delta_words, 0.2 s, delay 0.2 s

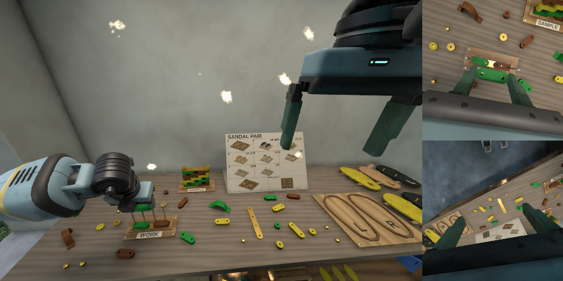R 178 96 191, 0 100 0, -99 0 16, 110. L -227 391 328, -5 93 37, 100 2 8, 58. Base. Camera 547, 0 43 90, 100 0 0

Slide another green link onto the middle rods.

R right 0 L left 2 down 2 away 10 tipaway 1 close 10 B500500500
